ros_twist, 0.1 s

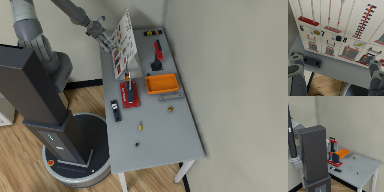R 565 -153 903, 32 -48 -82, -84 -55 -1, 152, tips 0 -93 176, 30 125 157, 0 90 179, -30 125 157. Base. Camera -561 -576 1981, 54 7 -84, 17 -99 3

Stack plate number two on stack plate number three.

twist: {linear: {x: 0.156, y: 0.093, z: -0.113}, angular: {x: 0.65, y: 0.41, z: -0.28}}
gripper: {position: 0.152}
thumb: {thumb_x: 0.000, thumb_y: 0.000, thumb_z: 0.000}
index: {index_x: 0.000, index_y: 0.000, index_z: 0.000}
middle: {middle_x: 0.000, middle_y: 0.000, middle_z: 0.000}
ring: {ring_x: 0.000, ring_y: 0.000, ring_z: 0.000}
cmd_vel: {linear: {x: 0.000, y: 0.000}, angular: {z: 0.00}}
